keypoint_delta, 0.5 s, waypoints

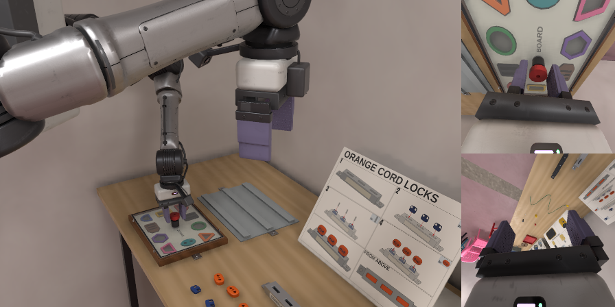R 43 219 549, 0 100 0, 36 0 93, 94. L -184 718 1166, 0 100 0, -93 0 -37, 37. Base. Camera 778, -1 41 91, 100 2 0

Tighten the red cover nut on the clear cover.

R500500500 L500500499531500469469500532 B500500500
